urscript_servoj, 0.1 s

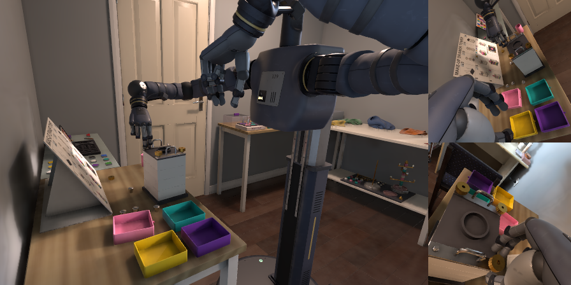R joints 64 54 -66 94 105 -70 -54, 514 -201 194, 0 2 -100, 6 100 2, 29, tips 15 25 124, 24 69 126, 6 70 126, -10 41 62, -22 40 56. L joints 95 74 -70 115 118 -78 -24, 420 249 397, 0 0 -100, -34 94 0, 26, tips 15 -26 124, 24 -67 125, 6 -67 125, -10 -40 66, -21 -39 60. Torso joints 757. Base. Camera 649 680 437, -41 -87 -26, -91 42 3
servoj([1.1176, 0.9373, -1.1508, 1.6472, 1.8334, -1.2135, -0.9463]) # right
rq_move(177) # right
set_thumb([0.015, 0.025, 0.124]) # right
set_index([0.024, 0.069, 0.126]) # right
set_middle([0.006, 0.070, 0.126]) # right
set_ring([-0.010, 0.041, 0.062]) # right
set_little([-0.022, 0.040, 0.056]) # right
servoj([1.6576, 1.2890, -1.2193, 2.0118, 2.0600, -1.3648, -0.4272]) # left
rq_move(186) # left
set_thumb([0.015, -0.026, 0.124]) # left
set_index([0.024, -0.067, 0.125]) # left
set_middle([0.006, -0.067, 0.125]) # left
set_ring([-0.010, -0.040, 0.066]) # left
set_little([-0.021, -0.039, 0.060]) # left
set_torso([0.757])
set_base([0.000, 0.000, 0.0000])

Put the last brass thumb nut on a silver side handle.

servoj([1.1363, 0.9464, -1.1391, 1.6522, 1.8394, -1.2294, -0.9218]) # right
rq_move(169) # right
set_thumb([0.015, 0.023, 0.125]) # right
set_index([0.024, 0.070, 0.126]) # right
set_middle([0.006, 0.071, 0.126]) # right
set_ring([-0.010, 0.041, 0.064]) # right
set_little([-0.022, 0.040, 0.058]) # right
set_middle([0.006, -0.068, 0.125]) # left
set_ring([-0.010, -0.041, 0.066]) # left
set_base([0.000, 0.000, -0.0001])
